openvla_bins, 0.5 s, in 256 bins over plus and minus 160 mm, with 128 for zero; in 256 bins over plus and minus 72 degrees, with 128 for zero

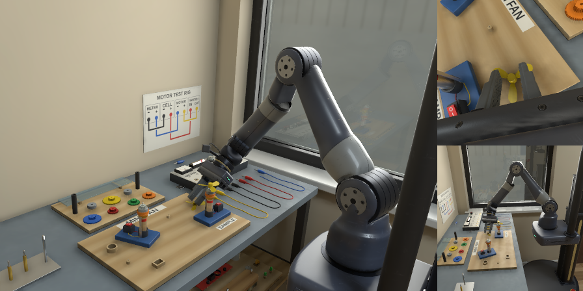R -72 165 1164, -63 75 -21, -60 -30 74, 28. Base. Camera 586, 6 -94 -33

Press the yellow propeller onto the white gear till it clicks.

128 129 128 128 128 128 0 128 128 128
